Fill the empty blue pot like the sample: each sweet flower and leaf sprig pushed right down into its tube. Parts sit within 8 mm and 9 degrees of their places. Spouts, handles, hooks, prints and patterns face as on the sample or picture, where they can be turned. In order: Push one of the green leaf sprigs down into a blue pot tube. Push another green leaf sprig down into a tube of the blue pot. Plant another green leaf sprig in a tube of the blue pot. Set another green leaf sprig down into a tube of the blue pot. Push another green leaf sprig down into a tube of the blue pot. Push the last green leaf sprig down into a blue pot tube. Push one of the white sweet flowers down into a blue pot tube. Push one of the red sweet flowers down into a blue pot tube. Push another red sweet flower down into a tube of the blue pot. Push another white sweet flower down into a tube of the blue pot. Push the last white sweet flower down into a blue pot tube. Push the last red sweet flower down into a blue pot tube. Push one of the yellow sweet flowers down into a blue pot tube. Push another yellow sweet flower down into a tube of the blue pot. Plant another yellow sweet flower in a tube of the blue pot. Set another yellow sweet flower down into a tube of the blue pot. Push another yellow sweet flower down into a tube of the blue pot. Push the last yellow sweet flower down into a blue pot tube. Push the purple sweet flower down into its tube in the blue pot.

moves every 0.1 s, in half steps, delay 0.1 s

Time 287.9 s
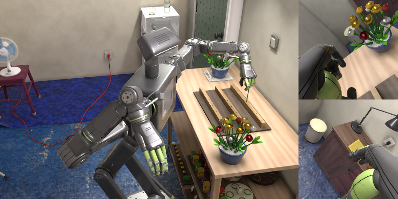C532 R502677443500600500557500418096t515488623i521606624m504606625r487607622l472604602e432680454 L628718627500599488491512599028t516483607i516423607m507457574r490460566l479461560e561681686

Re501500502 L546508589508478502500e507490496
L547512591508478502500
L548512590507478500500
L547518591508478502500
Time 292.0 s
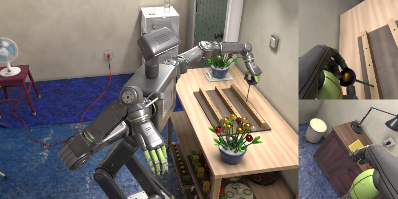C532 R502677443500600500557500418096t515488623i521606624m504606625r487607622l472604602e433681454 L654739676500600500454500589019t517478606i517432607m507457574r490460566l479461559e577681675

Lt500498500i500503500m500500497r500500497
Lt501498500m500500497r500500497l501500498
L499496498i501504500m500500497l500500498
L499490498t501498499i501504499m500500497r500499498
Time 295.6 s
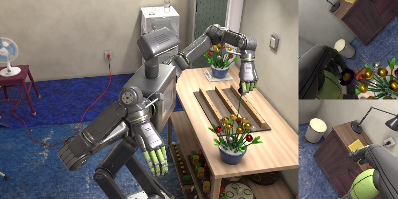C532 R502677442500600500557500418096t515488623i521606624m504606625r487607622l472604602e433680454 L603687559502600501511498599015t517476606i517434608m507457573r490460565l478461558e585650654

L501596506497504499500e511536507
L500578504500502500500
L498552501
L498524501
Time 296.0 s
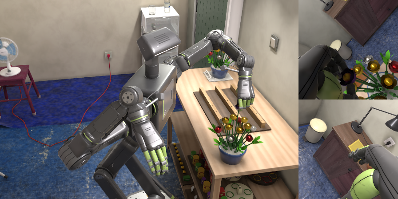C532 R502677443500600500557500418096t515488623i521606624m504606625r487607622l472604602e433680454 L603708559502600501514499599015t517476606i517434608m507457573r490460565l478461558e588658655

L499506503
hold
hold
hold
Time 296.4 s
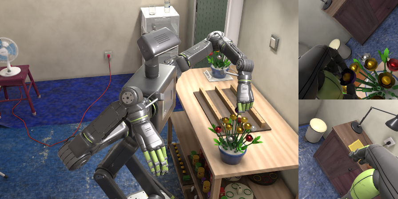C532 R502677443500600500557500418096t515488623i521606624m504606625r487607622l472604602e433680454 L603711559502600501514499599015t517476606i517434608m507457573r490460565l478461558e588659655

hold
L500498504
hold
hold
L499498503
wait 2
L498502501
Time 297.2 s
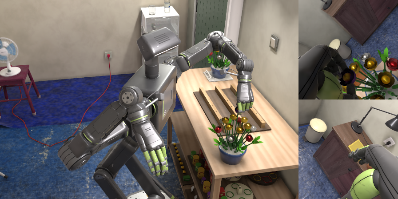C532 R502677443500600500557500418096t515488623i521606624m504606625r487607622l472604602e432680454 L603711560502600501514499599015t517476606i517434608m507457573r490460565l478461558e588659656

L499506498
L499510498
L500512500
L499514503
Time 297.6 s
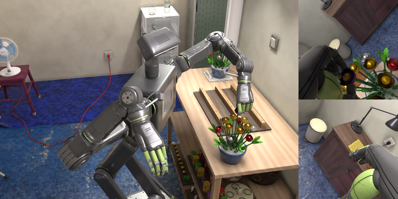C532 R502677443500600500557500418096t515488623i521606624m504606625r487607622l472604602e432680454 L603713559502600501514499599015t517476606i517434608m507457573r490460565l478461558e589660655

L499514503
hold
hold
hold
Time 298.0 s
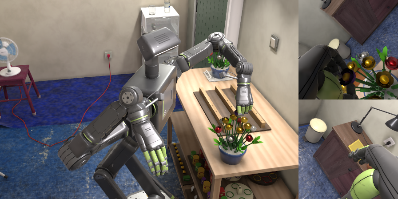C532 R502677443500600500557500418096t515488623i521606624m504606625r487607622l472604602e432680454 L603715559502600501514499599015t517476606i517434608m507457573r490460565l478461558e589661655

L499506503t500498499i501502499m500500499
L499512503m500500498r500499498l501499499
L499520503t500497499m500500497l501499498
L499524503t500498500i500502500r500500498
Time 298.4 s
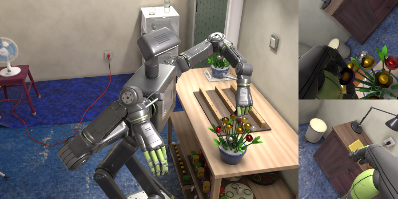C532 R502677443500600500557500418096t515488623i521606624m504606625r487607622l472604602e432680454 L603716559502600500514499599014t517474606i518435607m507457571r490459564l479461558e589661655

L499526503m500500498r499500498l500500498
L499528503e502504499
L499530503i500502499e502502499
L499526503r500499499
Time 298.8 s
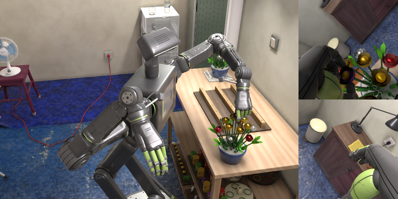C532 R502677443500600500557500418096t515488623i521606624m504606625r487607622l472604602e433681454 L603722559502600500514499599013t518474606i518436608m507456568r490459561l479460555e590663655

L499518503
hold
hold
hold
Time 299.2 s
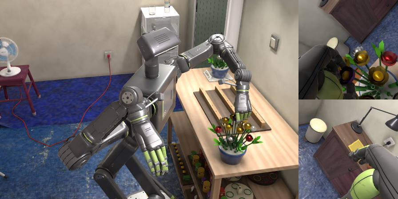C532 R502677443500600500557500418096t515488623i521606624m504606625r487607622l472604602e433680454 L603724559502600501514499599013t518474606i518436607m507456567r490459561l479460555e590663655

L501500502i500501500
L501498502
Lt500501500i500499500
L501496502t500504501i500497500
L499494503t499506500i499495499
L498490501t497510500i498488499m500500503r500500502l500500502
L499470503t498506500i499490500m500500504r500501503l500501502
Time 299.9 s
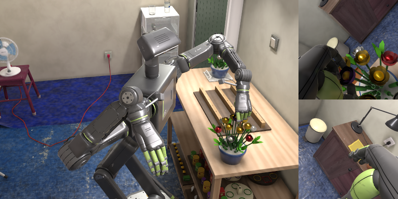C532 R502677443500600500557500418096t515488623i521606624m504606625r487607622l472604602e433680454 L603724559502600501514499599018t518477607i517433607m507457568r490459561l479460555e590663655

L501448509498500501500m500500504r500502503l501501503
L503442543494498501500m500500503r500501503l500500502
L505450581491494501500l500500502
L506466605489492502500e432532596
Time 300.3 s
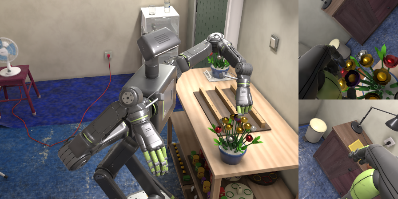C532 R502677442500600500557500418096t515488623i521606624m504606625r487607622l472604602e433680454 L603714565501600498513502599029t516483607i516423607m507457573r490460565l478461559e584665664

L505482615488490503500m500500501r500500501e423544592
L505494615488490503500e419556583
L506500612488490503500
L507504611488492503500
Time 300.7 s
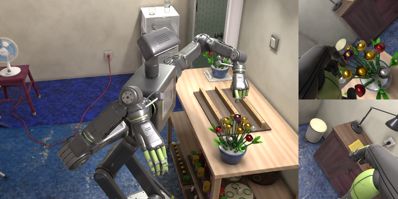C532 R502677443500600500557500418096t515488623i521606624m504606625r487607622l472604602e432680454 L604710586501599489506511599029t516483607i516423607m507457574r490460566l478461559e571673679

L507508611489492505500
L508510612489490505500
L508510612487490506500
L509512610487492506500e442542517
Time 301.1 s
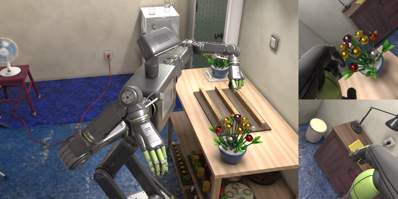C532 R502677443500600500557500418096t515488623i521606624m504606625r487607622l472604602e432680454 L606711610500598479499521598029t516483607i516423607m507457574r490460566l478461560e552685690

L507514603490492504500e452538511
L507514583495494503500
L506510555
L505506527501500502500
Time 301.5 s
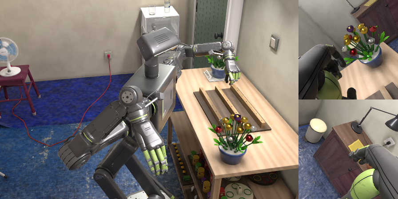C532 R501677443500600500557500418096t515488623i521606624m504606625r487607622l472604602e433681454 L607714632499596470493529595029t516483607i516423607m507457574r490460566l478461560e541693693

hold
L502498499
hold
hold
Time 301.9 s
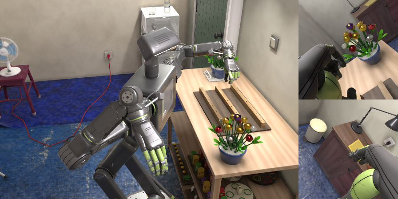C532 R502677443500600500557500418096t515488623i521606624m504606625r487607622l472604602e433681454 L607715636498596471492529595029t516483607i516423607m507457574r490460566l478461560e540693693

hold
hold
hold
hold
